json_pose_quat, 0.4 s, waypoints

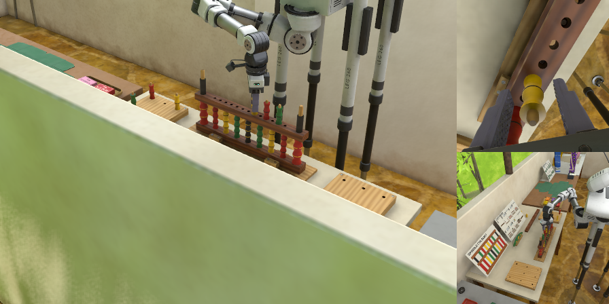R 538 21 202, 0 0 -100, -76 -65 0, 44. Base. Camera 1873 991 1139, -64 -52 -57, -63 78 0
{"arm": {"position": [0.538, 0.021, 0.202], "rotation": [0.000, 0.907, -0.420, 0.000], "gripper": 0.044}, "base": [0.000, 0.000, 0.000]}

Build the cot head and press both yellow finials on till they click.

{"arm": {"position": [0.538, 0.017, 0.245], "rotation": [0.000, 0.908, -0.420, 0.001]}}
